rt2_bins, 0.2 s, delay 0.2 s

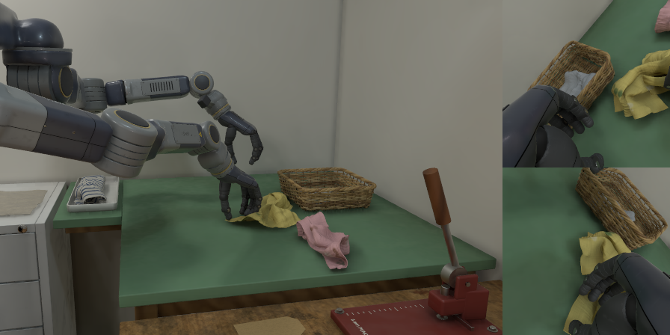R 482 362 21, 1 6 -100, 78 63 4, 32, tips 15 23 124, 21 70 125, 4 71 126, -12 71 121, -27 73 110. L 499 522 123, 4 -1 -100, -99 14 -4, 34, tips 15 -22 124, 21 -71 125, 4 -71 125, -12 -72 122, -28 -74 110. Base. Camera 471 -773 385, 4 98 -21, 100 -4 2

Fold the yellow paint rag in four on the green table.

0 128 128 125 128 128 128 169 128 128 128 128 128 128 128 128 128 128 128 128 128 128 128 128 128 128 128 128 128 166 128 128 128 128 128 128 128 128 128 128 128 128 128 128 128 128 128 128
